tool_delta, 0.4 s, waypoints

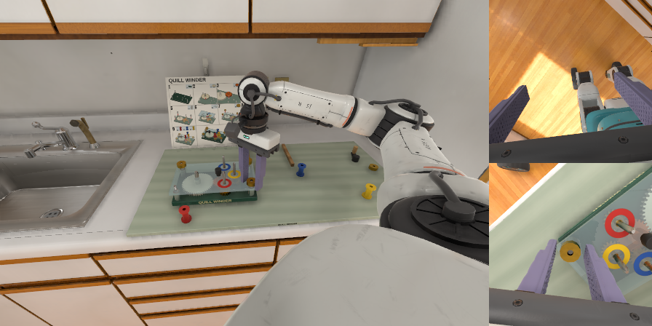R 20 372 441, 0 100 0, -75 0 66, 42. L -314 207 -83, 0 100 0, 62 0 78, 128. Base. Head -51 35. Camera 451, 0 57 82, 100 0 0

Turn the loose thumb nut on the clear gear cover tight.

R500500500500500399500
